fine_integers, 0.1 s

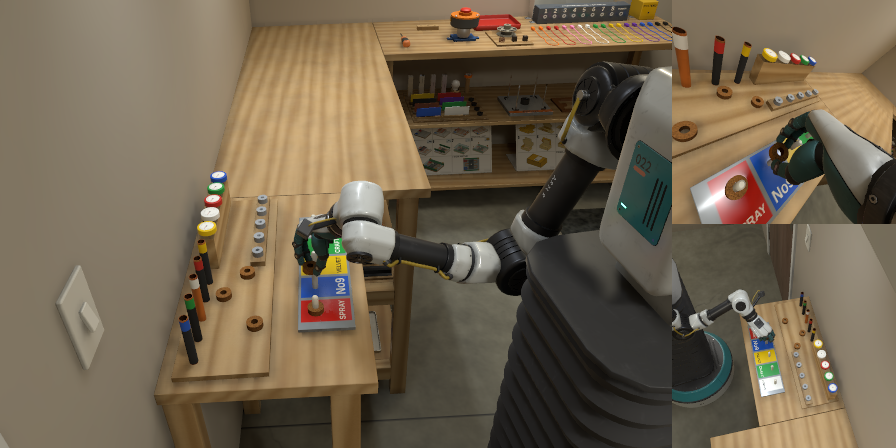R 464 -353 77, 12 -1 -99, 45 -89 6, 25, tips 15 28 125, 24 68 125, 7 67 125, -10 41 61, -21 40 55. Base. Camera 544 519 784, -12 -81 -57, -99 17 -3
46369,-35300,7652,30122,7263,1753,2498,1542,2755,12454,2407,6824,12540,650,6682,12540,-955,4091,6108,-2116,4004,5496,0,0,0

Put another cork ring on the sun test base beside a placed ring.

45499,-35729,7113,30141,7236,1687,1003,1574,3227,12369,2379,6620,12498,646,6390,12450,-964,4107,6096,-2087,4002,5483,4,11,-1
